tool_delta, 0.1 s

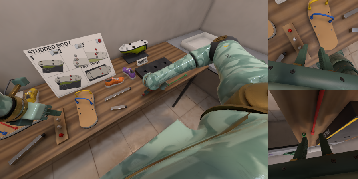R 190 485 437, 49 67 55, -75 0 66, 30. L -335 366 164, 5 94 34, 99 0 -13, 30. Base. Camera 1329, 0 79 62, 100 0 0

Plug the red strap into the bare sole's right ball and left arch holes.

R500500501499500499495 L500500500500500500500 B500500500
